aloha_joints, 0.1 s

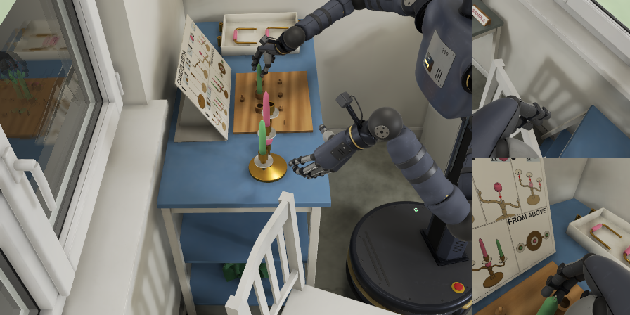R joints 28 65 -42 106 24 -81 119, 536 -454 134, 35 9 -93, 25 -97 0, 31, tips 15 24 124, 24 70 125, 7 70 125, -10 40 66, -21 39 60. L joints 44 47 -14 118 63 -90 102, 551 218 394, 25 -80 -55, -75 -52 42, 96, tips 15 12 123, 21 -106 124, 4 -106 125, -13 -107 122, -28 -104 102. Torso joints 767. Base. Camera 843 1122 1332, -9 -69 -72, -98 18 -6
[0.766, 0.828, -0.247, 2.056, 1.101, -1.566, 1.787, 1.00, 0.015, 0.012, 0.123, 0.021, -0.106, 0.124, 0.004, -0.106, 0.125, -0.013, -0.107, 0.122, -0.028, -0.104, 0.102, 0.493, 1.133, -0.730, 1.845, 0.419, -1.417, 2.072, 0.33, 0.015, 0.024, 0.124, 0.024, 0.070, 0.125, 0.007, 0.070, 0.125, -0.010, 0.040, 0.066, -0.021, 0.039, 0.060, 0.767, 0.000, 0.000, 0.000]

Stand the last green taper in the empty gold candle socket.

[0.766, 0.829, -0.247, 2.056, 1.101, -1.565, 1.787, 1.00, 0.015, 0.012, 0.123, 0.021, -0.106, 0.124, 0.004, -0.106, 0.125, -0.013, -0.107, 0.122, -0.028, -0.104, 0.102, 0.485, 1.125, -0.734, 1.834, 0.405, -1.405, 2.078, 0.25, 0.015, 0.027, 0.124, 0.024, 0.065, 0.125, 0.007, 0.067, 0.125, -0.010, 0.040, 0.066, -0.021, 0.039, 0.059, 0.767, 0.000, 0.000, 0.000]
